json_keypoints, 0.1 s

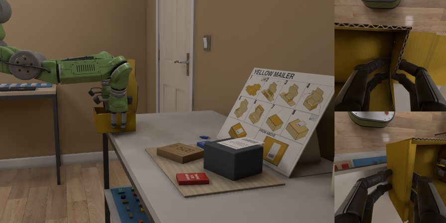R 541 -106 814, 1 41 -91, 2 91 41, 4, tips 18 -1 142, 18 19 144, -18 19 144, -18 -2 142. L 548 115 803, 8 0 -100, 0 100 0, 0, tips 20 9 144, 18 -4 139, -18 -6 141, -18 7 141. Base. Camera 350 -1451 1123, 28 94 -18, 96 -28 0
{"right": {"points": [538.8, -155.5, 923.5, 540.3, -117.5, 809.0, 540.9, -95.5, 818.9], "thumb": [18.0, -1.4, 141.8], "index": [18.4, 18.7, 143.5], "middle": [-18.4, 18.9, 143.6], "ring": [-18.4, -2.4, 141.6]}, "left": {"points": [538.1, 114.8, 922.4, 547.7, 125.0, 802.8, 547.7, 105.0, 802.8], "thumb": [19.9, 9.5, 144.5], "index": [18.4, -4.0, 139.3], "middle": [-18.4, -6.3, 140.6], "ring": [-18.4, 7.1, 140.7]}, "base": [0.0, 0.0, 0.000]}

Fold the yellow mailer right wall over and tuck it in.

{"right": {"points": [540.2, -146.5, 925.2, 541.3, -113.9, 809.3, 541.6, -95.2, 816.4], "thumb": [18.0, 19.7, 127.0], "index": [18.4, -14.5, 124.4], "middle": [-18.4, -15.3, 124.4], "ring": [-18.4, 30.3, 115.7]}, "left": {"points": [538.0, 114.5, 919.2, 546.8, 124.4, 799.5, 546.8, 104.4, 799.5], "thumb": [20.4, -5.9, 136.6], "index": [18.4, 8.2, 133.3], "middle": [-18.4, 10.6, 131.7], "ring": [-18.4, -10.0, 131.7]}, "base": [0.1, 0.0, 0.000]}
